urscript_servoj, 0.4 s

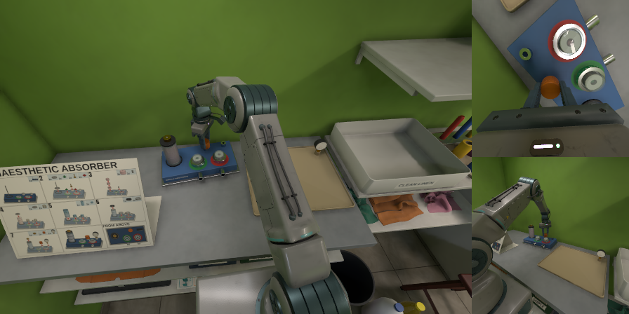R joints -7 55 15 66 -13 60 -41, 688 169 88, 0 1 -100, -90 45 0, 37. Torso joints 592. Base. Camera 2 138 723, 67 -10 -73, -15 -99 0
servoj([-0.1265, 0.9550, 0.2555, 1.1600, -0.2332, 1.0525, -0.7155])
rq_move(170)
set_torso([0.592])
set_base([0.000, 0.000, 0.0000])

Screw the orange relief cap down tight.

servoj([-0.2322, 0.9458, 0.0543, 1.1526, -0.0472, 1.0416, 0.0859])
rq_move(193)
set_base([0.000, 0.000, 0.0003])
